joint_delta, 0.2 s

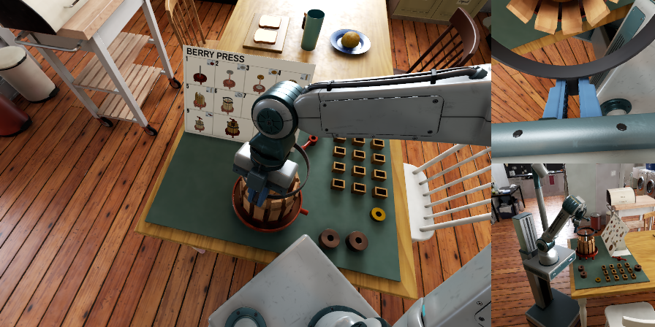R joints -6 39 90 124 -25 65 -92, 96 334 276, -26 -13 -96, 40 -92 1, 11. Torso joints 520. Base. Head 52 61. Camera -36 202 763, 30 38 -87, 79 -61 0

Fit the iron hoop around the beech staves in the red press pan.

R471532460527457472470489 B500500500
